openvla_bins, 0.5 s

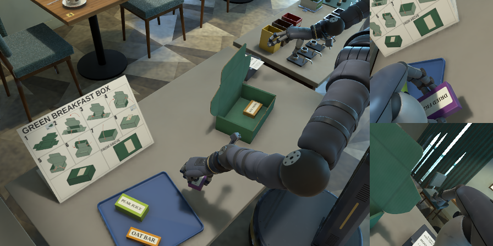R 411 -311 1465, -47 55 69, -87 -43 -25, 96, tips 16 -12 123, 24 105 124, 7 106 125, -10 40 66, -21 39 60. L 43 189 1160, 0 69 72, 90 31 -29, 42, tips 15 -17 124, 24 -74 126, 6 -74 125, -10 -42 56, -22 -41 51. Base. Camera 1071, 0 -69 -72

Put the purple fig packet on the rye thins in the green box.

128 128 128 128 128 128 255 128 128 128 128 128 128 128 128 128 128 128 128 128 128 128 172 72 178 128 132 132 73 128 128 128 128 128 128 128 128 128 128 128 128 128 128 128 128 128 128
